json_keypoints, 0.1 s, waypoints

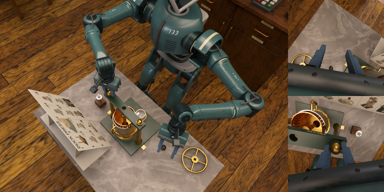R 495 18 272, 0 0 -100, 42 -91 0, 27. L 509 404 271, 47 18 -86, 36 -93 0, 50. Base. Camera 782 502 1178, -38 -34 -86, -72 70 4
{"right": {"points": [494.4, 17.6, 392.2, 484.7, 39.4, 272.3, 504.5, -3.1, 272.1]}, "left": {"points": [451.8, 381.5, 374.3, 521.5, 370.7, 271.0, 496.0, 436.4, 271.0]}, "base": [0.0, 0.0, 0.000]}

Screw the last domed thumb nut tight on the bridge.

{"right": {"points": [494.5, 18.7, 393.0, 497.7, 40.0, 273.1, 492.3, -1.9, 272.9]}, "left": {"points": [452.2, 381.8, 374.5, 521.7, 370.6, 271.2, 496.6, 436.4, 271.2]}, "base": [-0.4, -0.1, 0.000]}
